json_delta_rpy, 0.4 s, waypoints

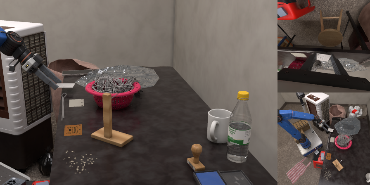R 501 389 34, 58 42 -70, -58 82 1, 61. Camera 1750 -671 564, -55 76 -34, 81 59 0

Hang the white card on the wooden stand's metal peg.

{"arm": {"position": {"x": 67.0, "y": -9.2, "z": 79.4}, "rotation": {"roll": -7.5, "pitch": -10.5, "yaw": 0.0}, "grip": 0.45}}
